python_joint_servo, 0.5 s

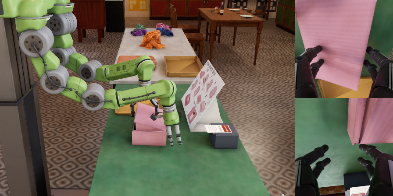R joints -5 18 31 53 148 109 62, 644 -141 57, 21 7 -98, 2 100 7, 70, tips 18 -43 147, 18 43 147, -18 43 147, -18 -43 146. L joints -23 -2 59 52 126 140 147, 502 17 104, 1 0 -100, -100 5 -1, 101, tips 19 59 147, 18 -58 147, -18 -58 148, -18 59 147. Torso joints 711. Base. Camera 513 -1435 797, 0 92 -39, 100 0 1
right.servo_j([-0.081, 0.323, 0.537, 0.922, 2.579, 1.899, 1.075])
right.gripper.move(0.070)
right.move_thumb(0.018, -0.043, 0.147)
right.move_index(0.018, 0.043, 0.147)
right.move_middle(-0.018, 0.043, 0.147)
right.move_ring(-0.018, -0.043, 0.146)
left.servo_j([-0.407, -0.035, 1.030, 0.916, 2.195, 2.448, 2.557])
left.gripper.move(0.101)
left.move_thumb(0.019, 0.059, 0.147)
left.move_index(0.018, -0.058, 0.147)
left.move_middle(-0.018, -0.058, 0.148)
left.move_ring(-0.018, 0.059, 0.147)
torso.move(0.711)
base.move(0.000, 0.000, 0.000)

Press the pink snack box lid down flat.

right.servo_j([-0.068, 0.331, 0.540, 0.916, 2.577, 1.909, 1.059])
right.move_thumb(0.018, -0.042, 0.147)
right.move_index(0.018, 0.044, 0.147)
left.servo_j([-0.407, -0.049, 1.053, 0.901, 2.180, 2.480, 2.527])
left.gripper.move(0.111)
left.move_thumb(0.019, 0.064, 0.147)
left.move_index(0.018, -0.063, 0.148)
left.move_middle(-0.018, -0.063, 0.148)
left.move_ring(-0.018, 0.064, 0.147)
